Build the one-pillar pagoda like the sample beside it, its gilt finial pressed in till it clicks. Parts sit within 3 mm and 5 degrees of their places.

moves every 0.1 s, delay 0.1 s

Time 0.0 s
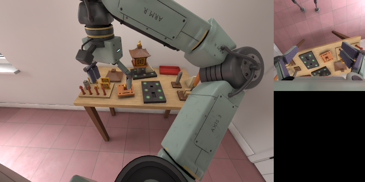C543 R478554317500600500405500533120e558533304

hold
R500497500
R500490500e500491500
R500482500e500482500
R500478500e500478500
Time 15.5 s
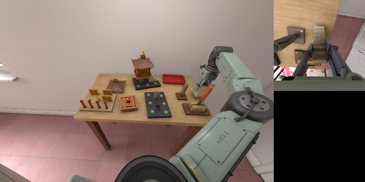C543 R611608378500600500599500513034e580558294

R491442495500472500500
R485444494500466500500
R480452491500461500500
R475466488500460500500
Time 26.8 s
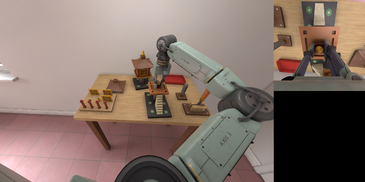C543 R535599371500600500400500496026e580558295

R500503500
R500504500
R500505500
R500504500
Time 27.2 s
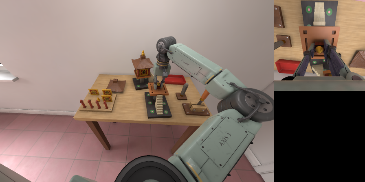C543 R535600371500600500400500496026e580559295

R500502500
hold
hold
R500500500500500500511
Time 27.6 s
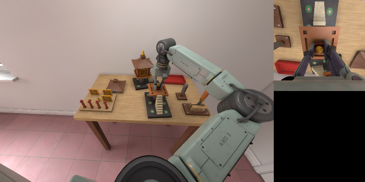C543 R535602371500600500400500496026e580560295

hold
hold
hold
hold
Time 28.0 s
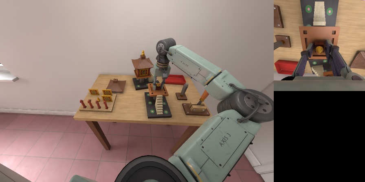C543 R535602371500600500400500496037e580560295

hold
R500490500
R500480500
R498472499
R494471498500500500491
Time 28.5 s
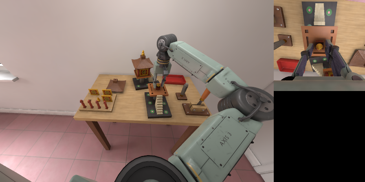C543 R534594370500600500400500496037e579556295

R484478496
R472489493500501500500
R458499490
R448506487500502500500
